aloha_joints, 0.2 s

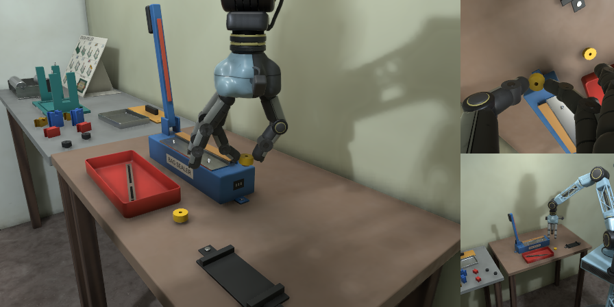R joints 37 41 43 108 -38 47 -105, 690 -53 123, 1 0 -100, -66 75 -1, 21, tips 0 -25 176, 30 94 176, 0 20 177, -30 97 175. Torso joints 530. Camera 171 -388 355, 76 54 -36, 58 -81 1
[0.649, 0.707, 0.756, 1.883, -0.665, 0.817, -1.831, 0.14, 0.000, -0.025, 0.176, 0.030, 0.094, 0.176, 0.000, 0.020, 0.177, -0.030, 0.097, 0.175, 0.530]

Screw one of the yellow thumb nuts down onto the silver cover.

[0.531, 0.717, 0.736, 1.851, -0.652, 0.826, -1.708, 0.04, 0.000, -0.014, 0.172, 0.030, 0.094, 0.176, 0.000, 0.005, 0.172, -0.030, 0.095, 0.176, 0.530]
